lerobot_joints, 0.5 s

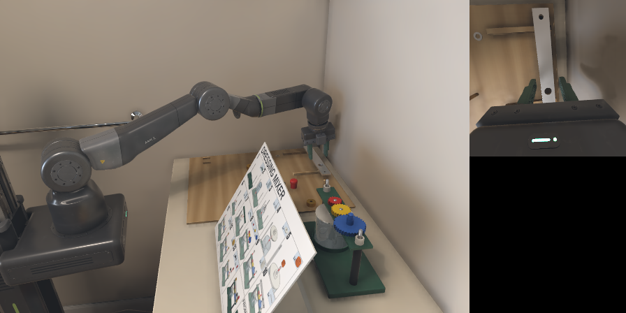R joints -13 83 6 8 79 -70, 874 161 56, 16 18 -97, 98 -14 13, 47. Torso joints 531. Base. Camera 333 -893 632, 19 88 -44, 97 -23 -5
{"j1.pos": -13.5, "j2.pos": 83.5, "j3.pos": 5.8, "j4.pos": 8.3, "j5.pos": 79.2, "j6.pos": -70.1, "grip.pos": 42, "t1.pos": 531.4, "forward.pos": 0.0, "left.pos": 0.0, "turn_left.pos": 0.0}

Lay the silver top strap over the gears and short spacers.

{"j1.pos": -13.3, "j2.pos": 83.0, "j3.pos": 6.9, "j4.pos": 8.4, "j5.pos": 78.5, "j6.pos": -70.4, "grip.pos": 42, "t1.pos": 531.4, "forward.pos": -0.2, "left.pos": 0.0, "turn_left.pos": 0.0}
